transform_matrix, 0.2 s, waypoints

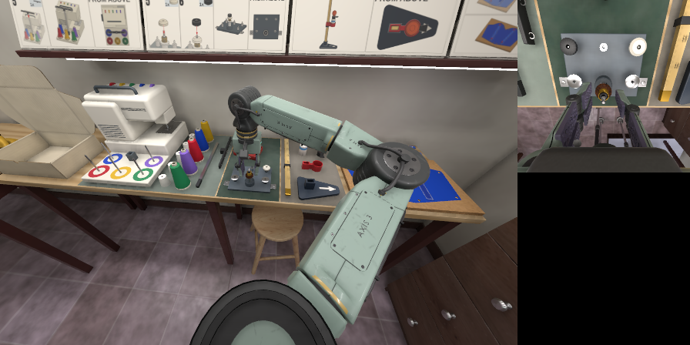R 695 65 83, 0 0 -100, -4 -100 0, 39. Camera 238 4 512, 72 4 -69, 6 -100 0
matrix: 0.999 -0.045 0.003 0.695 -0.045 -0.999 -0.003 0.065 0.003 0.003 -1.000 0.083; gripper: 0.039

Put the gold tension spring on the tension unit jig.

matrix: 0.999 -0.044 0.002 0.695 -0.044 -0.999 -0.002 0.064 0.002 0.002 -1.000 0.080; gripper: 0.000
